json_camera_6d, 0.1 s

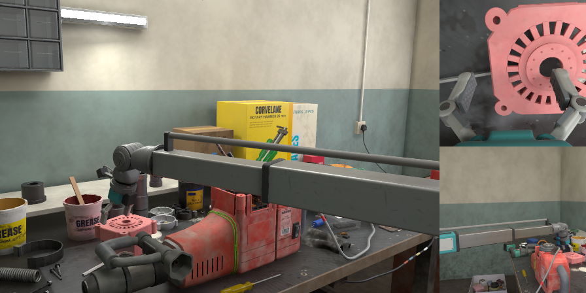R -289 200 1100, -30 89 35, 56 -13 82, 70. Camera 482, 1 -99 -17
{"arm": {"position": [-0.289, 0.200, 1.100], "rotation": [-0.771, -0.440, 0.460, 0.561, -0.129, 0.818], "gripper": 0.070}}

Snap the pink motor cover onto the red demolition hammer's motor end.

{"arm": {"position": [-0.289, 0.202, 1.101], "rotation": [-0.772, -0.440, 0.460, 0.561, -0.129, 0.818], "gripper": 0.070}}
